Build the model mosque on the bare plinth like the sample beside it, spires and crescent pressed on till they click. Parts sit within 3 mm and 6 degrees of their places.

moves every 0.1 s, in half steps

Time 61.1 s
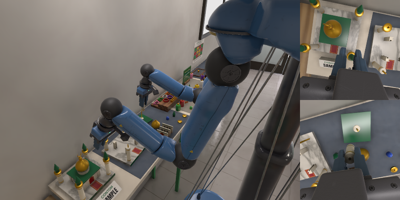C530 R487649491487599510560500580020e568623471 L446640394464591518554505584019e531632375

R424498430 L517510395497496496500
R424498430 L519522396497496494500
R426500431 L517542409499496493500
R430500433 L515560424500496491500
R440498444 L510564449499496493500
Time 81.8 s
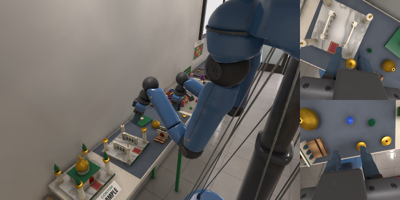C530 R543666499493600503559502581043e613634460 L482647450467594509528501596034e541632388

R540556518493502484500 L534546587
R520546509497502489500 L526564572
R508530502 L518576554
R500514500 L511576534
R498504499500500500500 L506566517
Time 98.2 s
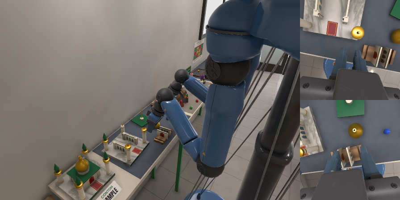C530 R522648482464593512558512581043e610634461 L502654442474595519549496587018e553634369

R577502580509502489500 L564502591491502488500
R578504578505502487500 L562506590491500488500
R578512578503502483500 L558520585492500489500
R577522575501502482500 L552536575491500491500
R576534570498500483500 L537550553494500494500
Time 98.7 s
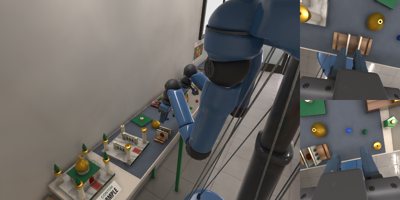C530 R543651504476596516560502580043e617634458 L519658465483598510549500587018e548633388

R571548565497500485500 L522556531496500495500
R559564554495500488500 L511546513
R547578540494500490500 L503530504
R531578526496502491500 L500516500
R516568516497502494500
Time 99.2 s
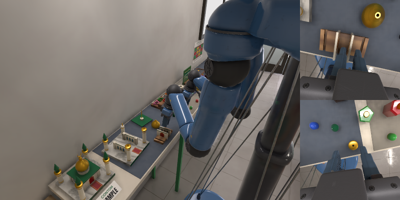C530 R558666516485598511559500580043e618634454 L522669469485598508549500587018e548633389

R506548506
R502532501
R500516500
hold
hold
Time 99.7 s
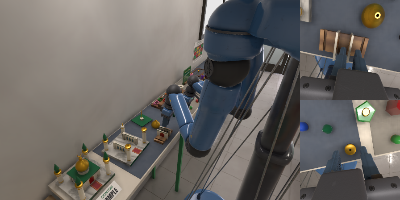C530 R559676518487599510560500580043e619634453 L522669469485598509549500587018e548633389

L500514500500502500500
L500530500
L500540500
L500540500
L500530500
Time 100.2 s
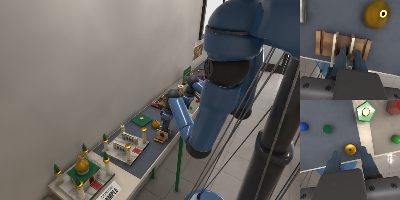C530 R559676518487599510560500580043e619634453 L522677469485598508550500587018e549633387

L500518500
L500508500500502500500
hold
L500500500
L500500500500500500482
hold
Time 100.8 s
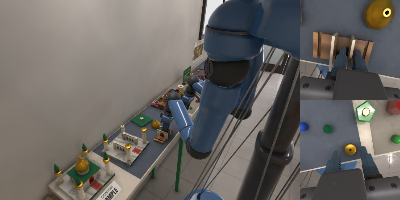C530 R559676518487599510560500580043e619634453 L522680469485598508551500586018e549633387

hold
hold
hold
hold
L500496500
L500476500500502500500
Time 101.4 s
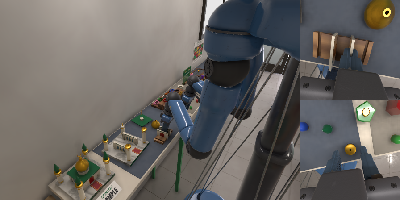C530 R559676518487599510560500580043e619634453 L522679469485598508551500586004e549633387

L498454499502506501500
L490434501504518500500
L478420502508530502500
L464424503510536506500
L449436501511536509500
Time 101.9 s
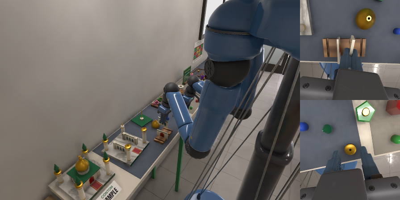C530 R559676518487599510560500580043e619634453 L517662469485597517567497574004e547633388

L439450498509536509500
L433462497508536511500
L431474496507536513500
L430480493505536512500
L430486491502536513500
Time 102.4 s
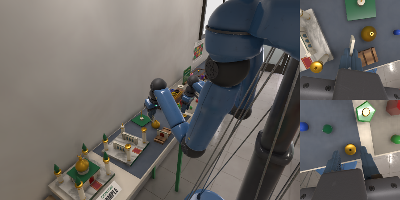C530 R559676518487599510560500580043e619634453 L499652468485594530589500546004e543632388

L432492487499536513500
L434496484496536511500
L436498480495536509500
L439500478492536507500
L441500474490536506500
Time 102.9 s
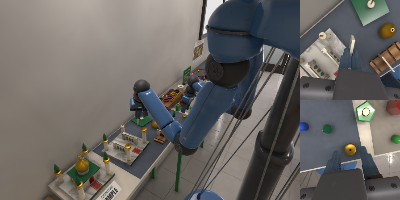C530 R559676518487599510560500580043e619634453 L483651464486594532598509516004e535631391

L444498469487536502500
L446500465487536499500
L446502461488536498500
L447504459487536495500
L450514458487536495500
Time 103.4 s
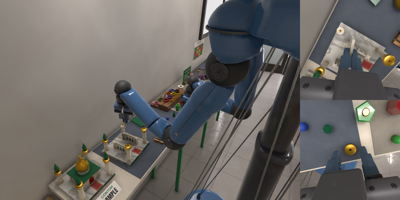C530 R559676518487599510560500580043e619634453 L467651455496597524598508481004e524627394

L453526458490534494500
L464538466491530495500
L478544478493524496500
L490538490497518498500
L498528495498512499500
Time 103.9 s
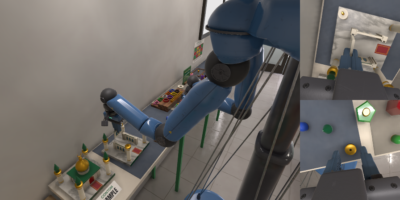C530 R559676517487599510560499580043e619634453 L457661446508599515588500452004e517624395

L501514498
hold
hold
R501514498 L502504501501500498500
R501530498499498502500 L502510501
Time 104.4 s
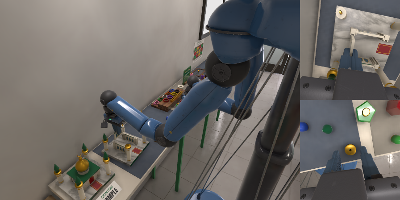C530 R559677517487599510560500580043e619634453 L457664446509599515587500450004e517624395

R500538500 L502510501
R500540500 L502508501
R500532500502500501500 L500506500
R500518500 L500506500
R500508500 L500508500
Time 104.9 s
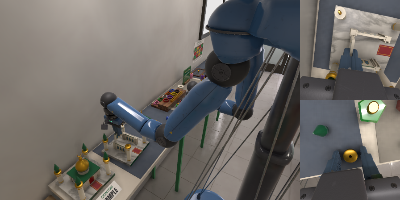C530 R559686517486599510559500581043e620633452 L457666446509598515587500450004e517624394

L500510500
hold
hold
hold
L500516500
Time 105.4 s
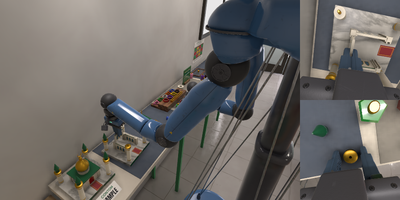C530 R559687517486599510559500581043e620633452 L457667446509598515587500450004e518624394

L500536500
L500542500
L498538499502500501500
L498526499
L500514500
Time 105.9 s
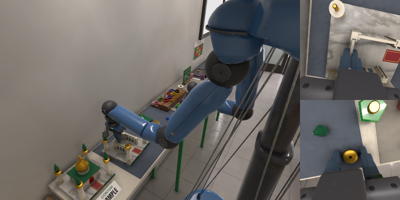C530 R559687517486598510559500581043e620633452 L457677446509598516587500450004e519625393

hold
R500500500
hold
R500500500500500500460 L500504500500500500514
R500500500500500500460
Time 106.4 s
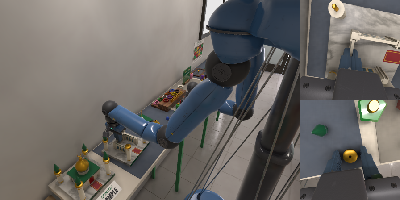C530 R559687517486598510559500581043e620633451 L457677446508598515587500450004e519625393

R500500500500500500460
hold
hold
R500498500500500500467
hold
